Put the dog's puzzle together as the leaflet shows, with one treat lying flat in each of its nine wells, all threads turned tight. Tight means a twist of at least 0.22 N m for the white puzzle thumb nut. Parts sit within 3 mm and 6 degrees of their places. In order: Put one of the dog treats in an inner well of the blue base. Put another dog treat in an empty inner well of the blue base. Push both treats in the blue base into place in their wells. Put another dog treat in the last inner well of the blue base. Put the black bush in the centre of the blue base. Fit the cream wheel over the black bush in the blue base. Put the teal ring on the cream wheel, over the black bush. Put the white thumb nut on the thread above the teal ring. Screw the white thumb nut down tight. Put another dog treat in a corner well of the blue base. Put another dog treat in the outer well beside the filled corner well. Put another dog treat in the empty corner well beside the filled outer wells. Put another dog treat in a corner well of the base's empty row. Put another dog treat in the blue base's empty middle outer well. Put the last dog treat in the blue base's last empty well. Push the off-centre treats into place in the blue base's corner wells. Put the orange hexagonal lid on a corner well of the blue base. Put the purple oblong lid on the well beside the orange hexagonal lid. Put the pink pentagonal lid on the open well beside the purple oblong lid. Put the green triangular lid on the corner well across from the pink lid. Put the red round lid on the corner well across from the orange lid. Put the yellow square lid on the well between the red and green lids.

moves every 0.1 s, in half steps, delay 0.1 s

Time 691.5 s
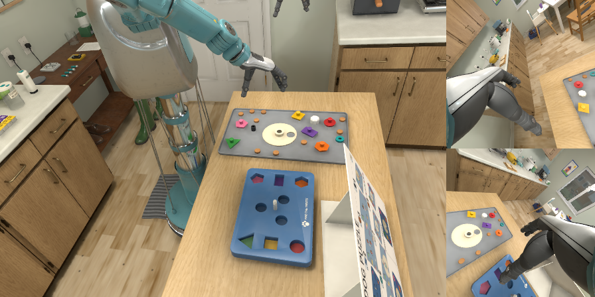C543 R510635453500600500599500514096t515488623i521606624m504606625e441538419 L546615547500600500401500486096t515512623i521394624m504394625e487575608

hold
B499498496
B497492485
B495484470
B492476455
B489470444
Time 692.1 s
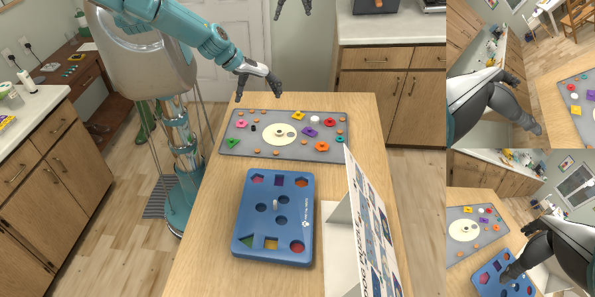C543 R503634443500600500600500507096t515488623i521606624m504606625e435538415 L546615535500600500400500493096t515512623i521394624m504394625e489575601

B487466437
B486464433
B486464431
B486466433
B487468439
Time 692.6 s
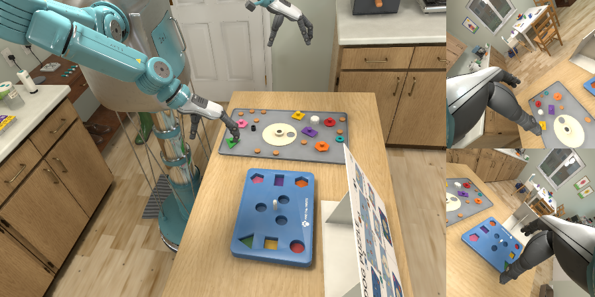C543 R469635403500600500598500482096t515488623i521606624m504606625e397538394 L533615480500600500402500518096t515512623i521394624m504394625e496575562

B490473448
B493479460
B495486474
B498494488
B501496492
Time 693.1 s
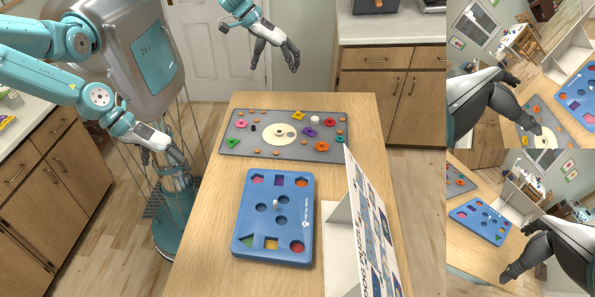C543 R443635383500600500594500466096t515488623i521606624m504606625e367538385 L518615449500600500406500533096t515512623i521394624m504394625e494575532

B504491483
B508483468
B511476453
B513470443
B514465436
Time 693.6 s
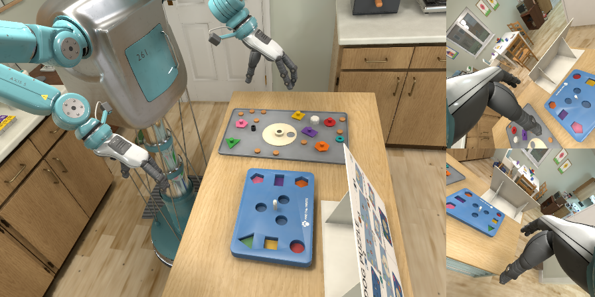C543 R429635370500600500590500456096t515488623i521606624m504606625e355538381 L512615427500600500410500544096t515512623i521394624m504394625e497575515

B515463431
B515463430
B515465432
B514467438
B512472446
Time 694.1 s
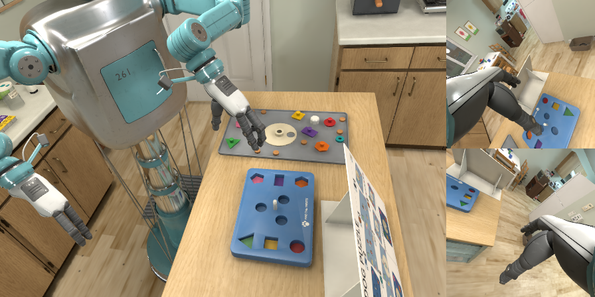C543 R391635344500600500575500434096t515488623i521606624m504606625e324538375 L486615377500600500425500566096t515512623i521394624m504394625e495575467

B509478458
B506485471
B503493485
hold
hold
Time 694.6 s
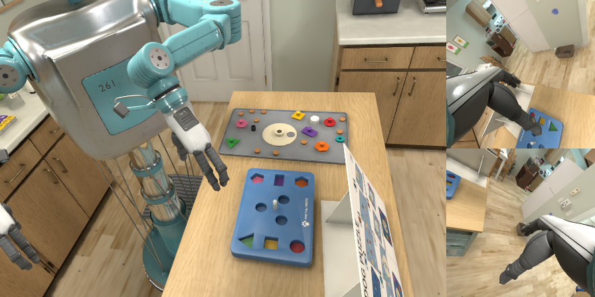C543 R372635336501600500566500425096t515488623i521606624m504606625e306538375 L470615358500600500434500575096t515512623i521394624m504394625e488575442

hold
hold
hold
hold
hold
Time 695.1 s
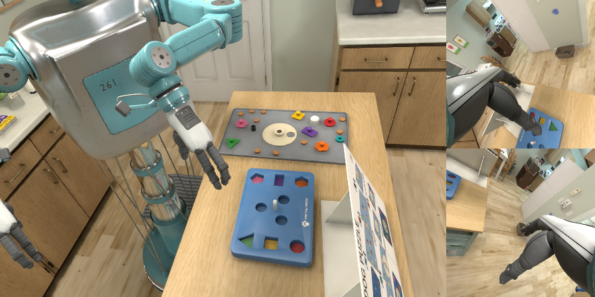C543 R372635337500600500566500425096t515488623i521606624m504606625e306538375 L471615359500600500434500575096t515512623i521394624m504394625e489575442

hold
R500504500 L500504500
R498514499e489524501 L498514499e502500501
R498528499e485544503 L500528500e503508500
R500542500e484560500 L500542500e503520500
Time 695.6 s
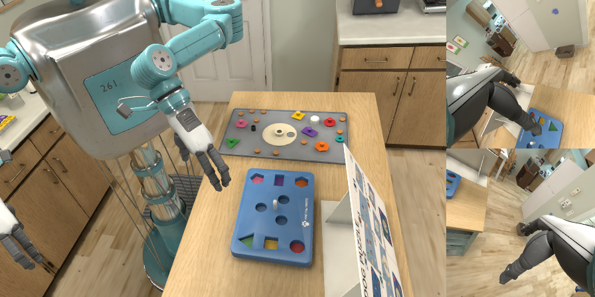C543 R372637337500600500566500425096t515488623i521606624m504606625e305540375 L471617359500600500434500575096t515512623i521394624m504394625e489575442

R502552501e483570496 L501550498e503526500
R502548501e487562497 L501548498e503528500
R500542500e493550499 L500540500e504530498
R500536500e496542502 L502536501e504530498
R500538500e496544502 L502538501e504532498
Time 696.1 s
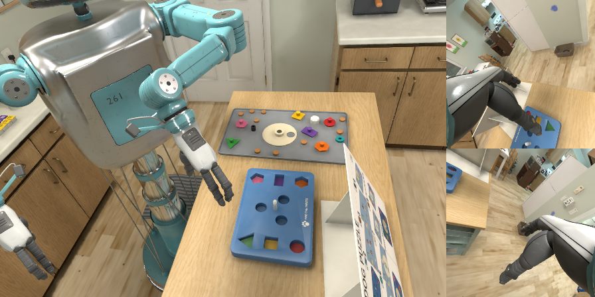C543 R372649337500600500566500425096t515488623i521606624m504606625e301556375 L471629359500600500434500575096t515512623i521394624m504394625e490581442

R500540500e496546502 L500540500e504532498
R501540498e496548502 L500542500e504534498
R500540500e499546502 L500540500e504534498
R500542500e499544502 L500540500e504534498
R500542500e497548500 L500542500e505534497
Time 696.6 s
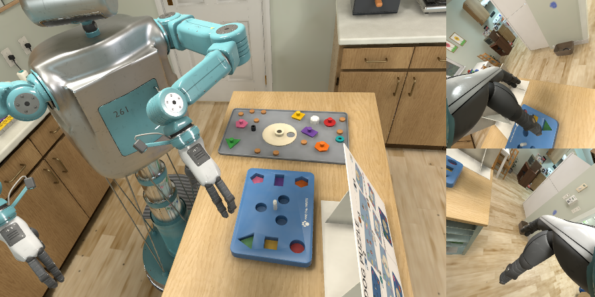C543 R373660337500600500566500425096t515488623i521606624m504606625e300568375 L471640359500600500434500575096t515512623i521394624m504394625e491590442

R500542500e496546502 L500542500e505534497
R500538500e497544503 L500538500e505532497
R499532502e499536507 L500532500e505528497
R500518500e499524507 L499518502e503516497
R500506500e499510504 Le500502500
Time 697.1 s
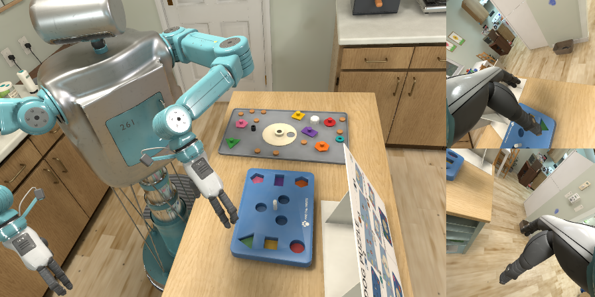C543 R373670337500600500566500425096t515488623i521606624m504606625e300580376 L471650359500600500434500575096t515512623i521394624m504394625e492599441

Re499502502
hold
hold
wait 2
R501502498
R505504494498498499500
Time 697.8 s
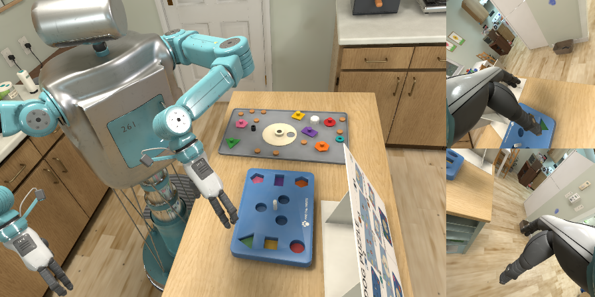C543 R373670337500600500566500425096t515488623i521606624m504606625e300581377 L471650359500600500434500575096t515512623i521394624m504394625e492599441

R510506488496496499500e496524489
R517506483496496499500e494536485
R522508479496494499500e495544481
R527512476494494498500e499552476
R534512471491494498500e499562473
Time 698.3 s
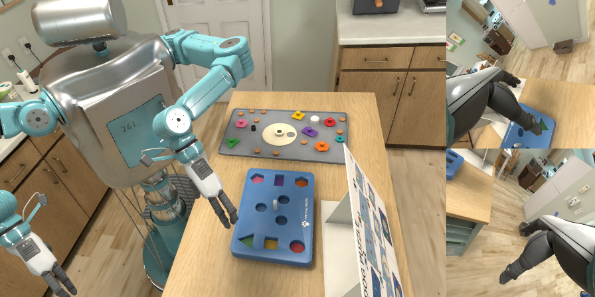C543 R376671333501600497569497428096t515488623i521606624m504606625e299588374 L471650359500600500434500575096t515512623i521394624m504394625e492599441

R539514468491492498500e503570471
R545516467491490498500e510578469
R552518468491490498500
R559516468491492498500
R564520472491492498500
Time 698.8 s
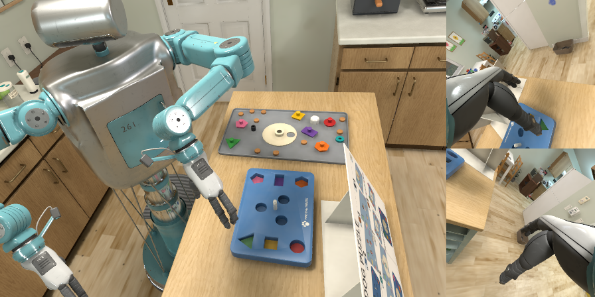C543 R387675325503599490574491433096t515488623i521606624m504606625e301607366 L471650359500600500434500575096t515512623i521394624m504394625e492599441

R570520474493490499500
R576518479496488499500
R583518487497488500500
R586518495497488500500
R591516505499486502500e584582486
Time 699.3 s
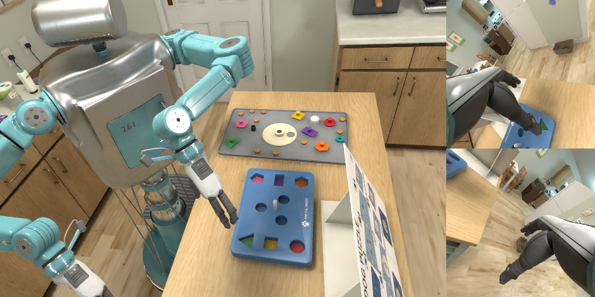C543 R406680319505599486580488441096t515488623i521606624m504606625e314633358 L471650359500600500434500575096t515512623i521394624m504394625e492599441

R594514512502484501500e592580492
R596512521503482503500e597572499
R596508531505480504500e600562504
R595504539505478504500e603552509
R591502546505478504500e601542512
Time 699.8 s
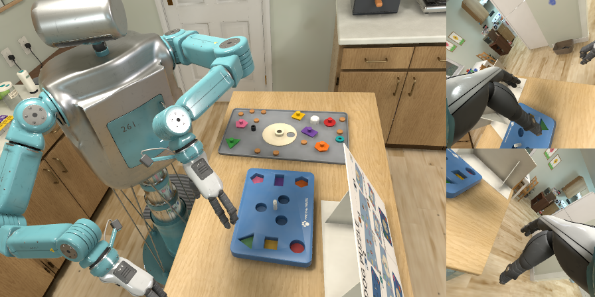C543 R431684323505599490588491454096t515488623i521606624m504606625e339652356 L471650359500600500434500575096t515512623i521394624m504394625e492599441

R588498551505476504500e597534517
R584494555506476505500e593526522
R577492557506476502500e588518522
R569490558506478502500e578512525
R558490555505478504500e571508524
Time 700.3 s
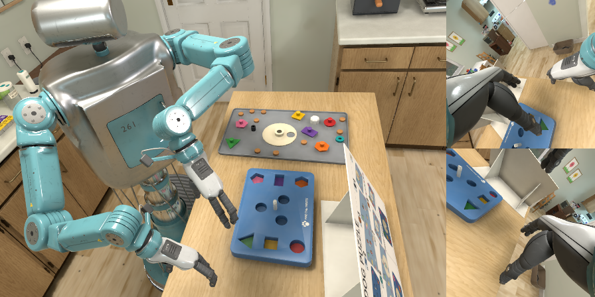C543 R454683337502600496597497474096t515488623i521606624m504606625e364660361 L471650359500600500434500575096t515512623i521394624m504394625e492599441

R551488552503480503500e561504524
R541490544503482503500e550502520
R532490536502486501500e540500517
R524492527502490501500e528500513
R516494518503494500500e518500510
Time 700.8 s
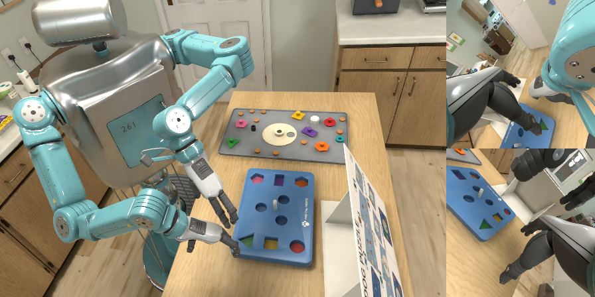C543 R467680350500600499600500491096t515488623i521606624m504606625e380662367 L471650359500600500434500575096t515512623i521394624m504394625e492599441

hold
R500500503500498500500
hold
R500500500
hold
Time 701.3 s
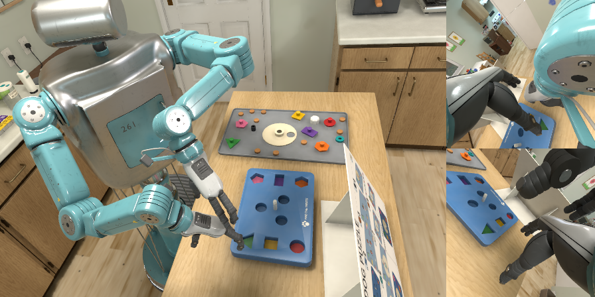C543 R469679353500600500600500495096t515488623i521606624m504606625e382661368 L471650359500600500434500575096t515512623i521394624m504394625e492599441

hold
hold
Li501500500m501500500
Li502500500m502500500
hold
Li502500500
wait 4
L500502500500500503500
L503504500499498507500
L506510499499494514500
L510514500498492524500e519508515
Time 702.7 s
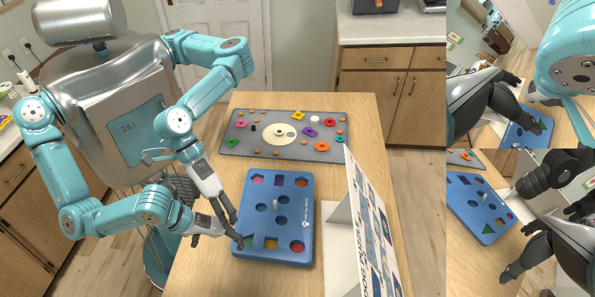C543 R469679353500600500600500495096t515488623i521606624m504606625e382661368 L471650359498600500433499574096t515512623i524395624m506394625e493600441

L512516502498488534500e523508519
L514516501494484542500e529516524
L518514500492480551500e536524532
L527510499489476558500e539522537
L537502496487470564500e541528544
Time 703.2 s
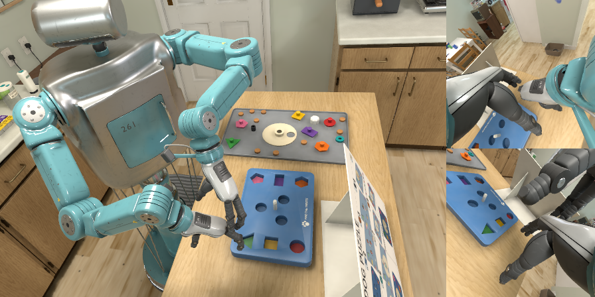C543 R469679353500600500600500495096t515488623i521606624m504606625e382661368 L473654359466594494428478566096t515512623i524395624m506394625e499604447

L546494494482462570500e544532551
L554482490478456578500e543536558
L557464487477450585500e537538556
L557446484477444592500e530540552
L555426480478442603500e522542549
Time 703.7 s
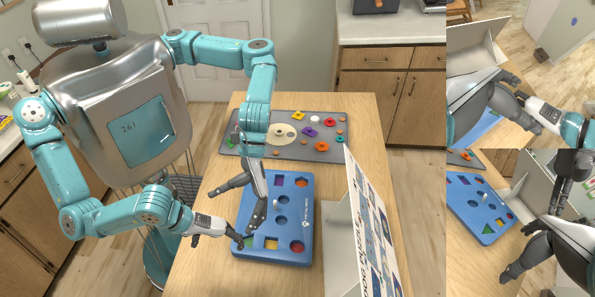C543 R469679353500600500600500495096t515488623i521606624m504606625e382662368 L483648355424550459436440548096t515512623i524395624m506394625e510612460

L555410480479442614500e517540539
L565400483481444624500e512542533
L586398493483448635500e508544532
L610406507483450641500
L636424523484452647500
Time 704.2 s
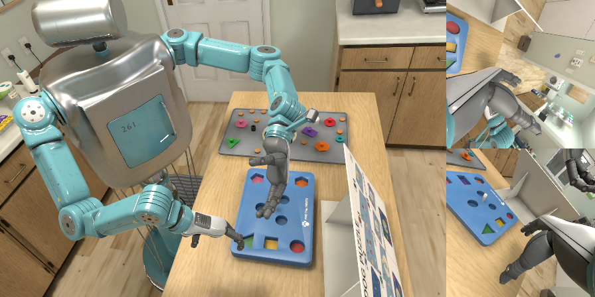C543 R469679353500600500600500495096t515488623i521606624m504606625e382661368 L502621350453462420501409542096t515512623i524395624m506394625e514623470

L658446541483458651500
L672472558479462656500
L677498571475464658500
L672518583468468660500
L657532592461474659500
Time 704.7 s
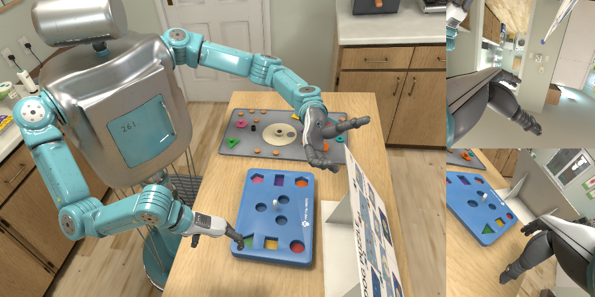C543 R469679353500600500600500495096t515488623i521606624m504606625e382661368 L548609362558457431569481569096t515512623i524395624m506394625e515634480

L638542594454478658500
L615550593447480658500
L592554590442484654500
L568554584439488648500e493526525
L548550578435490643500e491528521
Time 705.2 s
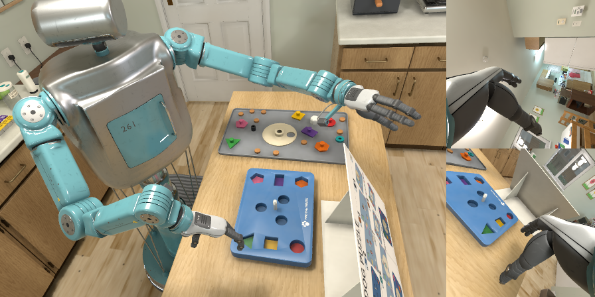C543 R469679353500600500600500495096t515488623i521606624m504606625e382661368 L584624388572542444500580560096t515512623i524395624m506394625e514640489

L530546571435492638500e491524524
L517534568435494630500
L508522563442496625500
L500512554456498614500
L493504541479502589500
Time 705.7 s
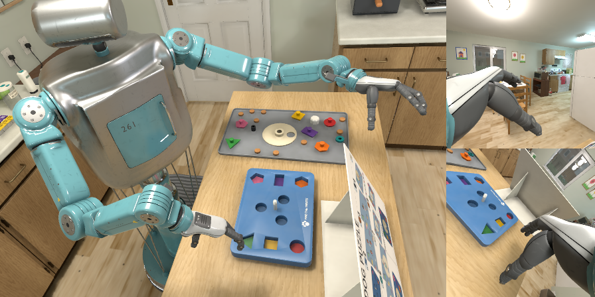C543 R469679353500600500600500495096t515488623i521606624m504606625e382661368 L589635406506551414409538516096t515512623i524395624m506394625e512646496

L490500528502504561500
L490498522518506541500
L490498522524508530500
L490496525525506523500e516460487
L490494525525504520500e511464486
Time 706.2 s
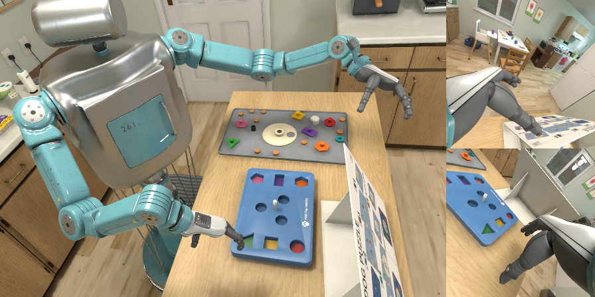C543 R469679353500600500600500495096t515488623i521606624m504606625e382661368 L585635414476547415403483517096t515512623i524395624m506394625e516638496

L490494525522504518500
L490494525519504518500
L490494525516502515500
L491492521513502513500
L492494516511502509500
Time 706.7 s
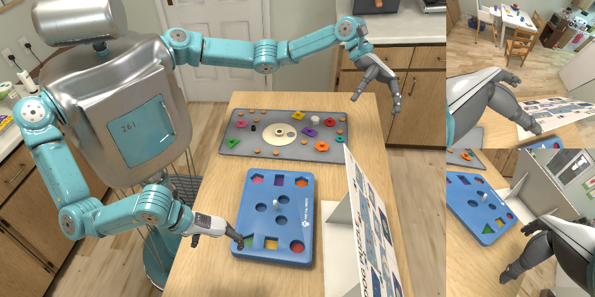C543 R469679353500600500600500495096t515488623i521606624m504606625e382661368 L582634421465556425408463515096t515512623i524395624m506394625e518629495

L496496512506500505500
L497498507505500504500
hold
L500500500
hold
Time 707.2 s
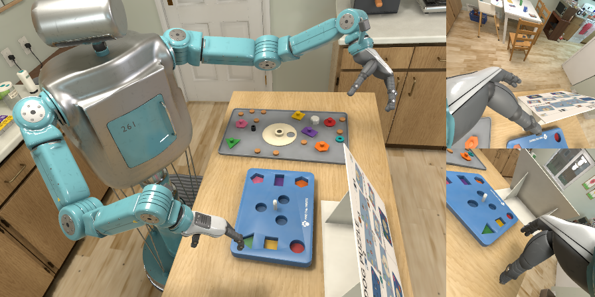C543 R469679353500600500600500495096t515488623i521606624m504606625e382661368 L580633424461558429411457514096t515512623i524395624m506394625e519626494

hold
hold
L500526516507496501500t500496501i500508501m500505500
L502552533516492503500t500490501i500514501m500511500
L505566548524488502500t500489501i500514501m500512500
L505566553529486503500t500487500i500511500m500512500
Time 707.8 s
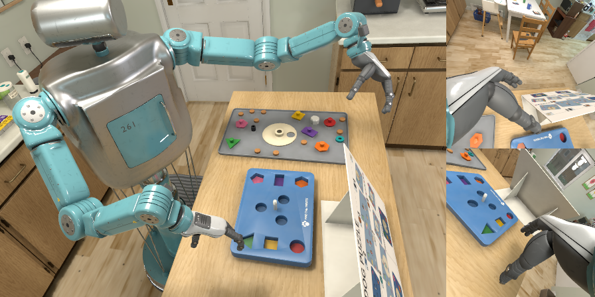C543 R469679353500600500600500495096t515488623i521606624m504606625e382661368 L581639428463562431411456509092t515508624i524403626m506399625e518629497

L506558556532484502500t500488500i500511500m500512500
L504550555533482501500t500488500i500511500m500512500
L504544555533482501500t500487500i500511500m500512500
L504540555533480501500t500488500i500512500m500512500
L504538552531480500500t500489500i500512500m500512500
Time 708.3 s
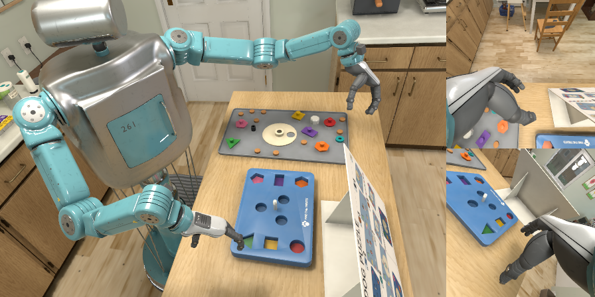C543 R469679353500600500600500495096t515488623i521606624m504606625e382661368 L582654443471579446412456482055t515489624i524420626m506418625e518632504

L504536552531480497500t500490500i500506500m500512500
L504534552531478497500t500491500i500505500m500505500
L502534551531478497500t500497500m500504500
L502534551529478496500t500497500
L504536552528478494500t500495499i499504499m500504499
